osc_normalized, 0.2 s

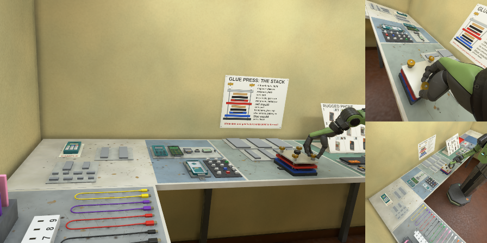R 298 -252 91, 7 14 -99, 92 -38 1, 22, tips 16 25 124, 25 61 125, 4 65 125, -12 59 121. Base. Camera 533 1053 478, 28 -93 -23, -95 -30 7

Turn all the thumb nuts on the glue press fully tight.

[0.000, -0.001, 0.002, 0.068, -0.030, -0.063, 0.29, -0.005, -0.038, 0.000, -0.009, 0.048, 0.000, 0.000, 0.036, 0.000, 0.000, 0.060, 0.000, 0.000, 0.000, 0.000]
